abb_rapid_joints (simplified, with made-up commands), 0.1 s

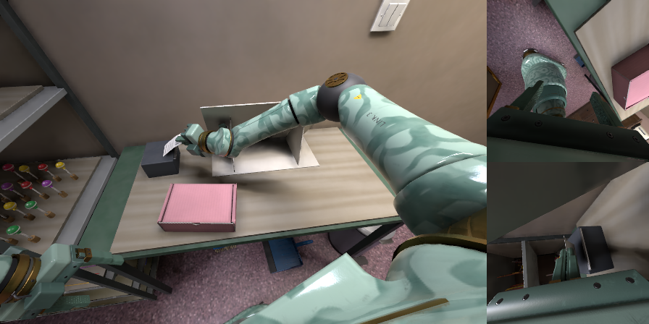R joints 97 27 -123 87 -17 -31 -151, 670 -56 140, 78 54 -33, -11 -39 -91, 0. L joints 35 61 -40 126 111 -96 98, 358 210 78, -7 -43 -90, 35 -85 39, 90. Torso joints 306. Base. Head -27 47. Camera 150 -36 541, 60 -31 -74, -45 -89 0
T_ROB_R: MoveAbsJ [97.5,27.2,-122.6,87.1,-16.8,-30.7,-150.5], v10, fine, tool0;
T_ROB_R: g_MoveTo 0.3;
T_ROB_L: MoveAbsJ [34.8,60.6,-40.1,125.5,111.3,-95.6,98.2], v10, fine, tool0;
T_ROB_L: g_MoveTo 89.7;
Set_torso [306.2];
Set_base [0.0,0.0,0.0];
Set_head [-26.8,47.3];

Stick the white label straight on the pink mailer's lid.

T_ROB_R: MoveAbsJ [100.5,27.6,-124.3,90.5,-12.9,-32.2,-151.8], v150, fine, tool0;
T_ROB_R: g_MoveTo 0.0;
T_ROB_L: MoveAbsJ [34.9,60.6,-40.1,125.4,111.3,-95.6,98.2], v10, fine, tool0;
Set_base [-0.1,0.1,0.0];
Set_head [-26.7,47.2];
